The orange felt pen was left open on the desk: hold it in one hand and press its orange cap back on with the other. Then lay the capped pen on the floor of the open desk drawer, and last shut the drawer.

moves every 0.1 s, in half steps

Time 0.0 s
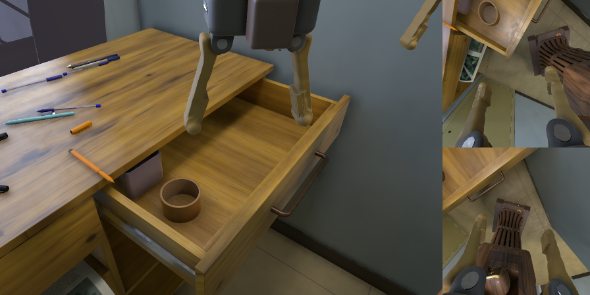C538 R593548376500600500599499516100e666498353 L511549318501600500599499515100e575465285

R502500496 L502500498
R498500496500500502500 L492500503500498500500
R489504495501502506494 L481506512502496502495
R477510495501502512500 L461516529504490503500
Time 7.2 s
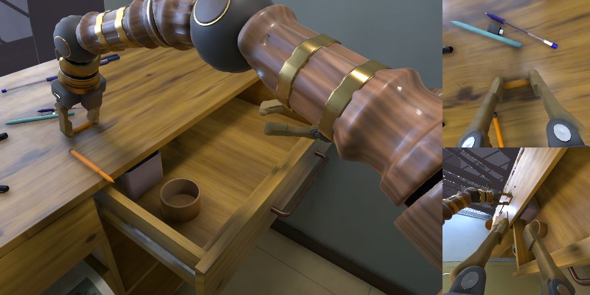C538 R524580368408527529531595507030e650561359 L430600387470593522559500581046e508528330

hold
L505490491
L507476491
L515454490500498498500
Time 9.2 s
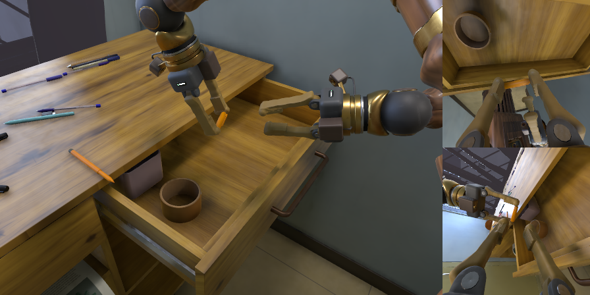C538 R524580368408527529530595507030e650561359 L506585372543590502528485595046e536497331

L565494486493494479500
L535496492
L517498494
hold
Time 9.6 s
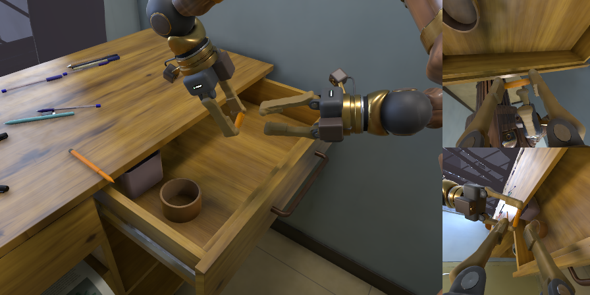C538 R524580368408527529531595507030e650561359 L512585372549587500525486596046e538495330

hold
hold
hold
hold
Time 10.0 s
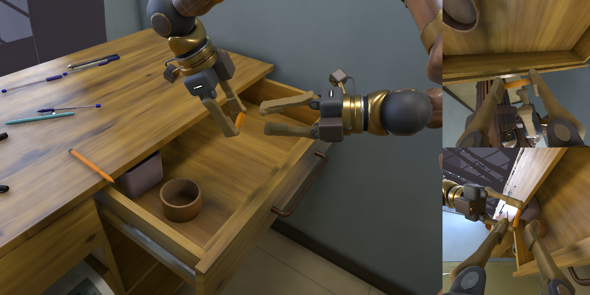C538 R524580368408527529531595507030e650561359 L512585372549587500525485596046e538495330

hold
L500500496
hold
hold
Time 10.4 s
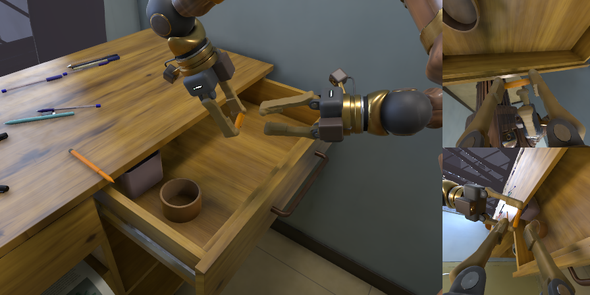C538 R524580368408527529531595507030e650561359 L512585371549587500525485596046e538495330

L500498496
hold
hold
R492504499
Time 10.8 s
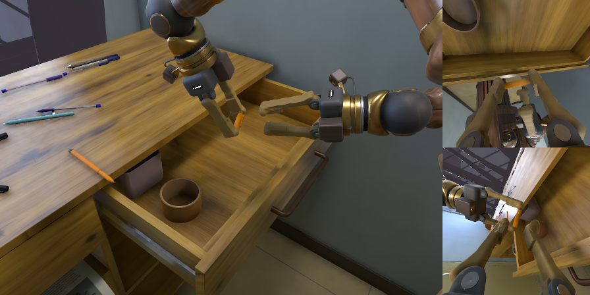C538 R524580368408527529531595507030e650561359 L512585371549587500525486596046e538495330

R482508502
R467514508498500500500
R457516511
R453516512498500500500
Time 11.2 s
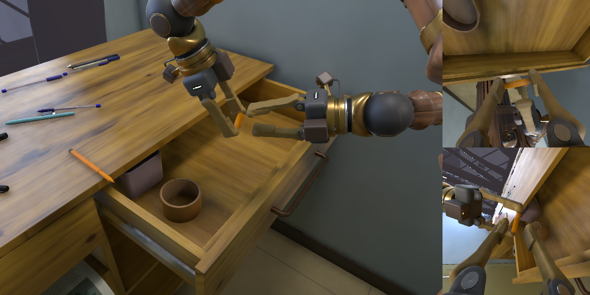C538 R518582370408528529530595506030e645562358 L512585371549587500525485596046e538495330

R457514509
R468510506
R478508503
R490504501
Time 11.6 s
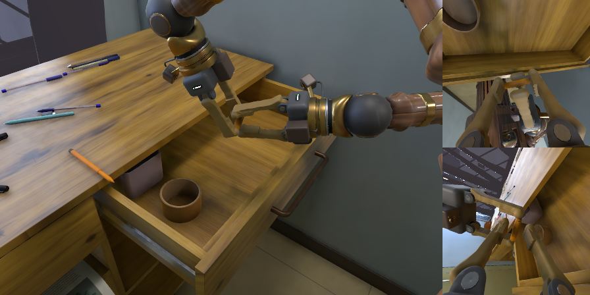C538 R512584372408528528530595506030e639561355 L512585371549587500525486596046e538495330

hold
hold
R502498496500500500492
hold
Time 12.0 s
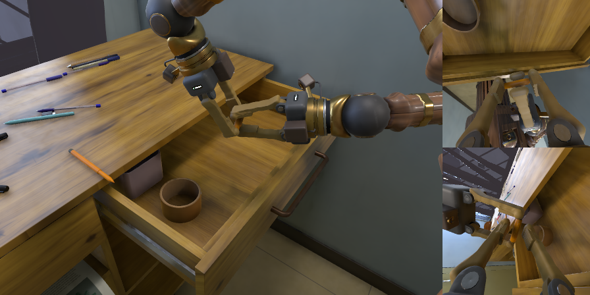C538 R512584372408528528530595505022e638561355 L512585371549587500525485596046e538495330

hold
R502500496
R502500496500500500478
hold
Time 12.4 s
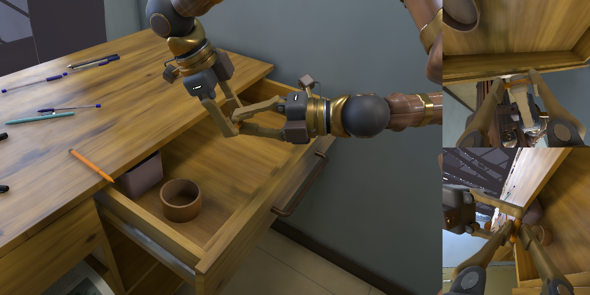C538 R512584372408527528530595505011e638561355 L512585371549587500525486596046e538495330

hold
hold
hold
hold
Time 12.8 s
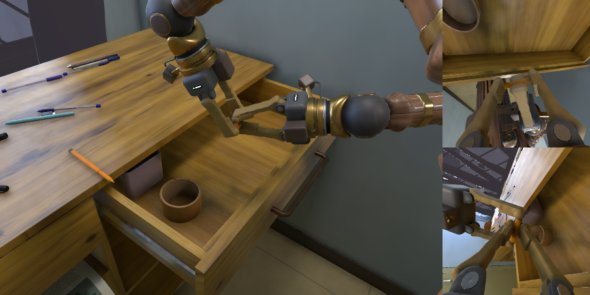C538 R512584372408527528530595505010e638561355 L512585371549587500525486596046e538495331

L502498498502500500510
L502498498502500500503
L502498496500500500512
L500498496
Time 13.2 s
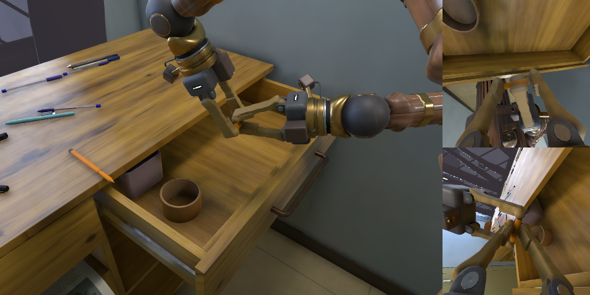C538 R512584372408527528530595505010e638561355 L512585371549587500525485596052e538495330

L500498496500500500500
hold
L494490497
L483474496
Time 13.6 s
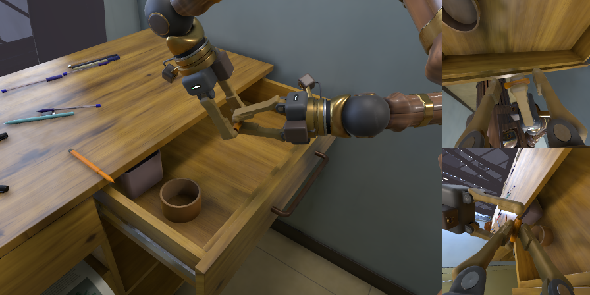C538 R512584372408527528530595505010e638561355 L511584371549587500525485596060e538495330

L459466491501504506495
R502500498 L430466484503508512500
R506500503500504500500 L402482475504514520493
R516502514498510500500 L382502470505518526500e449542512
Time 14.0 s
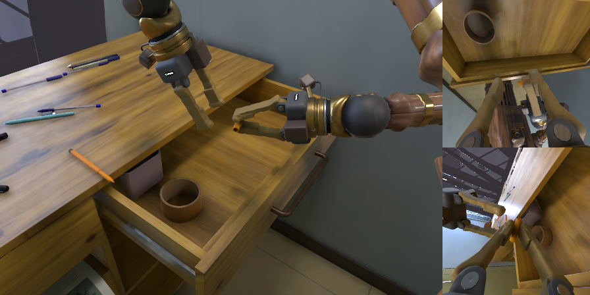C538 R512584372409527530530595505010e638562355 L498579369542591500532486594048e533494328

R529502527496518500500 L373516467506520530493e448552516
R545504543494526501500 L369522465506522532500
R555504554492534501500 L367524464506522534493
R559504559490538501500e524530499 L367524464506522534500
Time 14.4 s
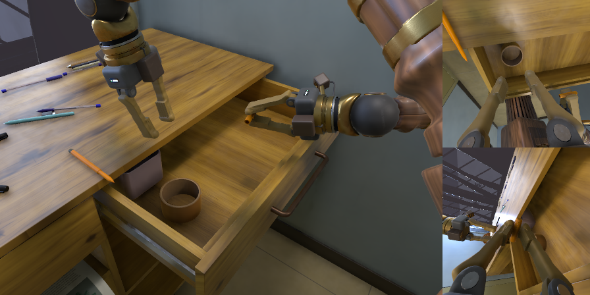C538 R520585381414528543530595496010e642565355 L475583363525597498546490588034e524499328

R559504559490538501500e520528498 L367524464506522534493
R562504561492538501500e518524498 L369526463506522534500
R559504559492538501500 L381530468506520530497
R559504559492538501500 L402536471505516526500
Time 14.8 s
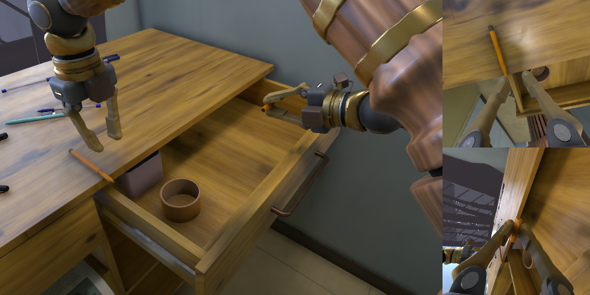C538 R531586392426531560527595484010e647569355 L452588357507600499558497581024e515504326

R550504548492532501500 L433536480504512518500
R541502537494524501500 L464534488501506512500
R525500523498516500500 L487524495
R513498510
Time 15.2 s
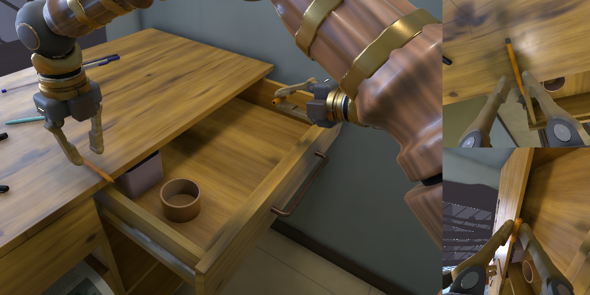C538 R537586399435533569523595477010e648570356 L446594356500600500561500579024e510508325

hold
hold
hold
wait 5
L504500498
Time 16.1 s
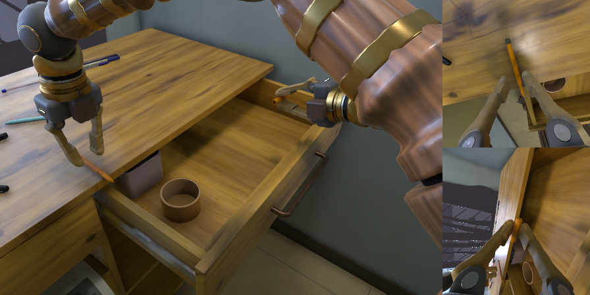C538 R537586399435532569523595477010e648570356 L446594356500600500561500579024e510509325

L504504498
L504508498
L502510498
L502510498
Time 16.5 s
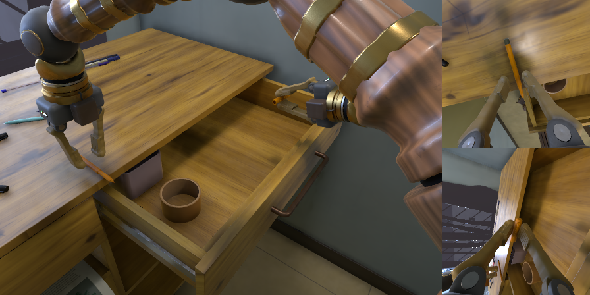C538 R537586399435533569523595477010e648570356 L446596356500600500561500579024e510509326

L502510500
L504510498
L504510498
L503510496
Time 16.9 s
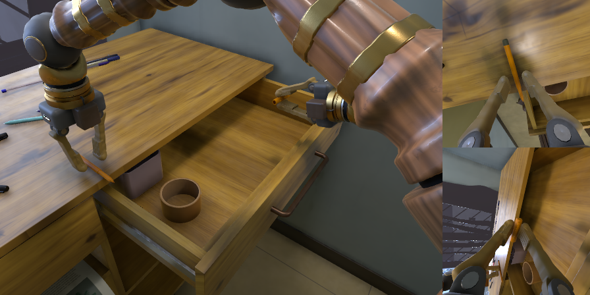C538 R537586399435533569523595477010e648570356 L446598356500600500561500579024e510510326

L502510498
L502510498
L502510498
L502510496
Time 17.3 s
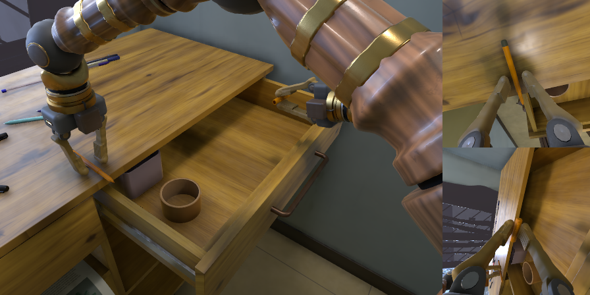C538 R537586399435533569523595477010e648570356 L446600357500600500561500579024e510512326

L502510496
L502512496
R502498498 L503498496
L502498496
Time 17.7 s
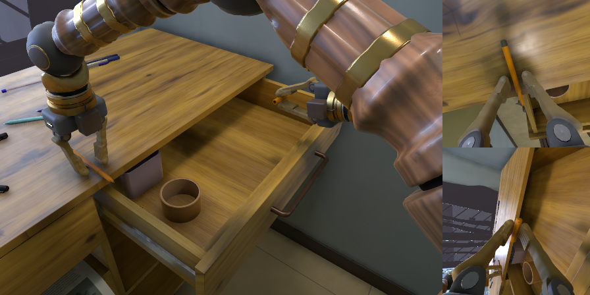C538 R537586399435533569523595477010e648570356 L446601357500600500561500579024e509512326

hold
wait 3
L502500496
L502504496502500500476
hold
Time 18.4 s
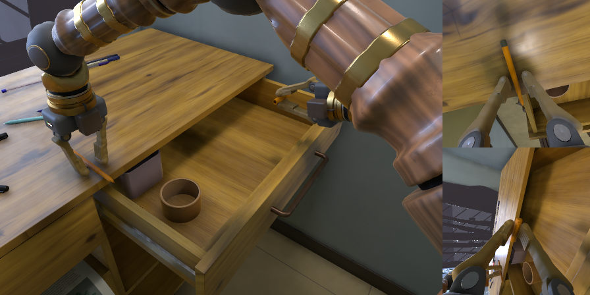C538 R538586399435532569523595477010e648570356 L446601357500600500561500579019e509512326

hold
hold
hold
hold
Le490524503
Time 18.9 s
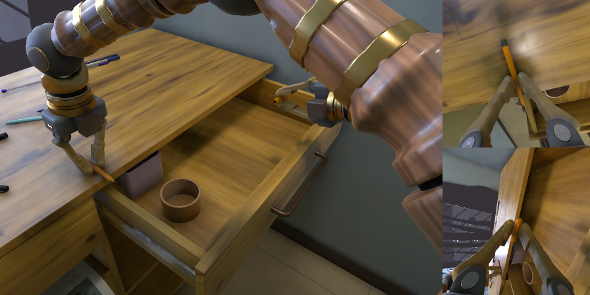C538 R537586399435532569523595477010e648570356 L446601356500600501561500579008e509512326

Le479516490
Le467508478
Le460506471
Le458510469
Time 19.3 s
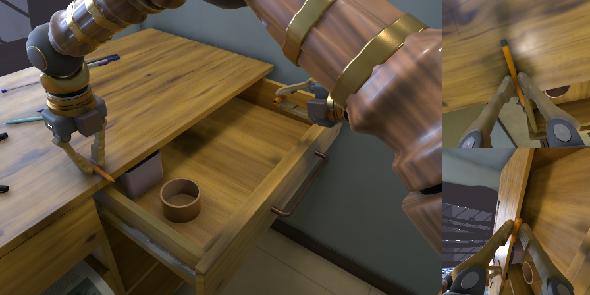C538 R537586399435532569523595477010e648570356 L446601356500600500561500579008e505509321

L502500496500498500500e458514469
Le458520469
Le460524471
L502498496e463528474
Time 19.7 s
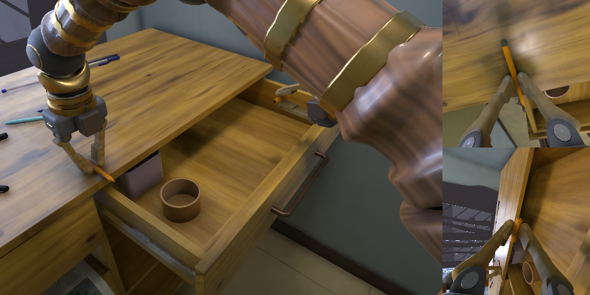C538 R537586399435532569523595477010e648570356 L446601356500600500561500579008e498507313

L502488496e476522485
L503472496
L514452500500494500500
L529440503500484500500
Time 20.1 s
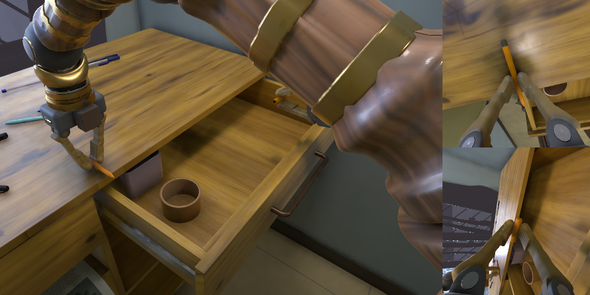C538 R537586399435533569523595477010e648570356 L447598357500600500560500580008e495505308

L558446513498468500500
L585462520498452500500
L608478527496440498500
L618486530496432498500
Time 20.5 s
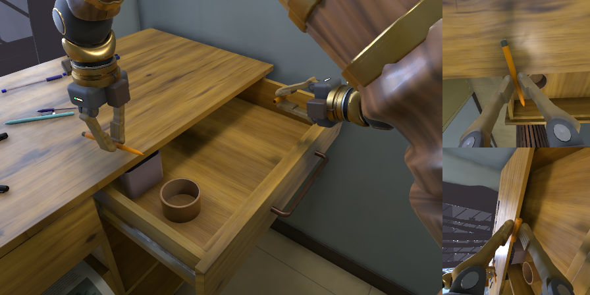C538 R537586399435532569523595477010e648570356 L459590360500600499538501593008e505495311

L623488532496430498500e580488561
L625490531496428498500
L625490531496428498500
L625492531496428498500
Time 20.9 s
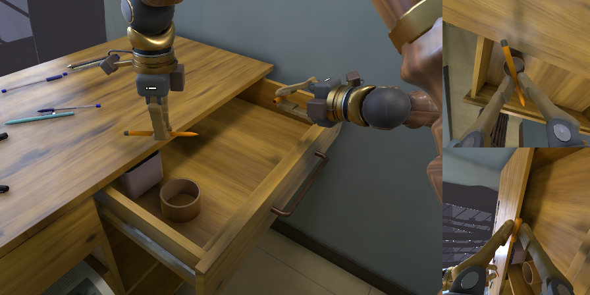C538 R537586399435533569523595477010e648570356 L481589367501600496495504600008e521489318

L625492531496428498500
L623492532496430498500
L621492532498432496500
L617492532498436496500
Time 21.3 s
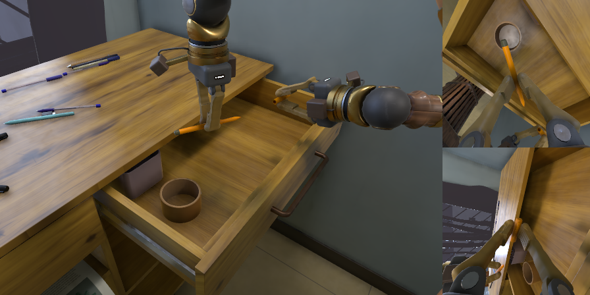C538 R537586399435532569523595477010e648570356 L503588373504600495453506588008e539487324

L603492532498448498500
L582494532498462498500
L555496526
L532498518
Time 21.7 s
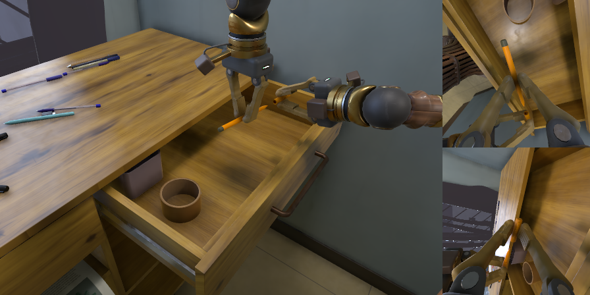C538 R537586399435532569523595477010e648570356 L518587379506600494432508573008e550488327

L515498508
hold
hold
hold
hold
